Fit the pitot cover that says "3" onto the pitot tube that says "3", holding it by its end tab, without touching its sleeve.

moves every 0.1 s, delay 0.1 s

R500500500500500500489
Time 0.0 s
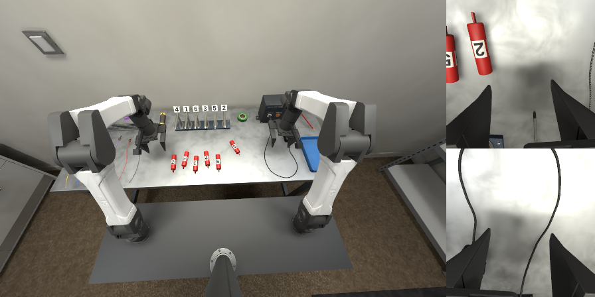C558 R570655349500600501400500496075 L420655343501600501400501497075

R495499499502499500500
R488497498504498500488
R478495495508496500500
R468494493512493500488
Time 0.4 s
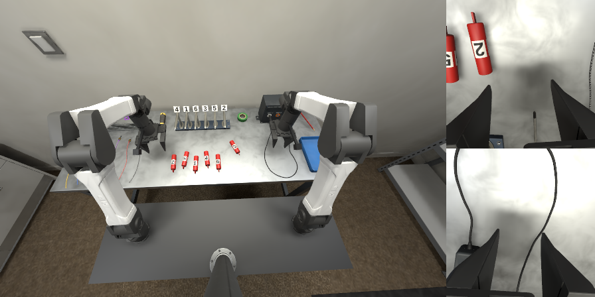C558 R565655348500600505400501493053 L420655343501600501400501497075

R464495492516490500500
R465497493517490500489
R468499493517490500500
R469500493517490500500
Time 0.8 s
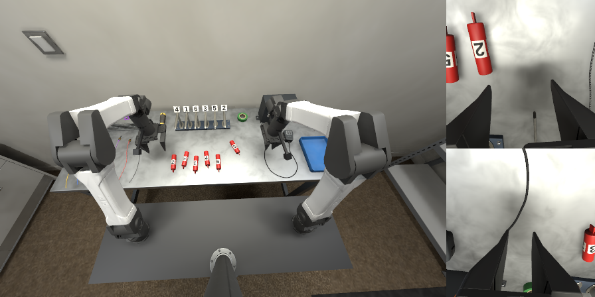C558 R551654345498596526402504480030 L420655343501600501400501497075

R469501493517490500500
R468503493517490500500
R467505494517490500500
R465507495517490500500
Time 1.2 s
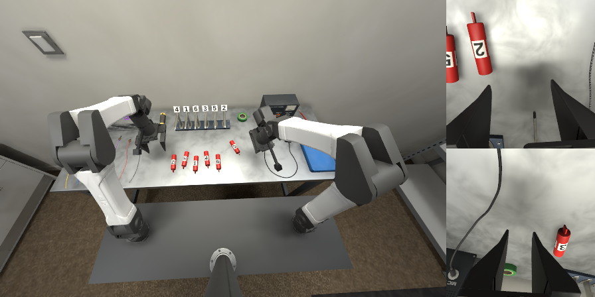C558 R538655342493588546406510468030 L420655343501600501400501497075

R465511496516490500500
R466517497515490499500
R474518499512492499500
R484516502507494499500
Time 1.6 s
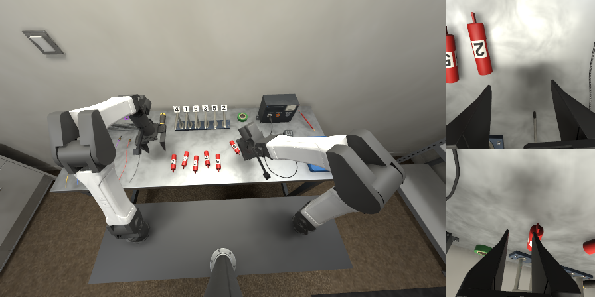C558 R526661341487578562411518459030 L420655343501600501400501497075

R492511502504497500500
hold
hold
hold
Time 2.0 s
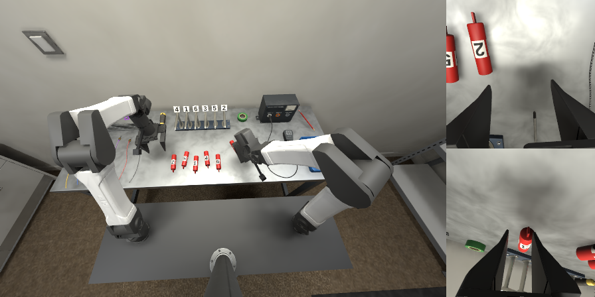C558 R524663342485575564412519457030 L420655343501600501400501497075

R496502502501499499488
R492503506503499499500
R489505508504499498500
R489507509505499497500
R491507509505499498500
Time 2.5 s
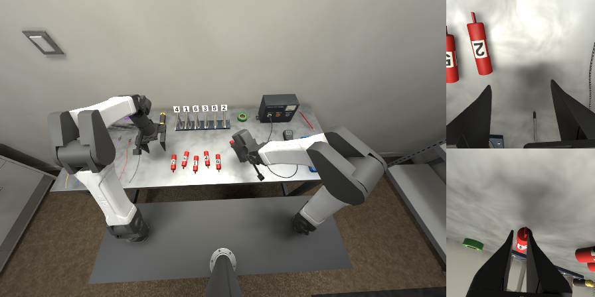C558 R521665344486573566412522457018 L420655343501600501400501497075

R493507509503499499500
R495504508
R496503505
hold
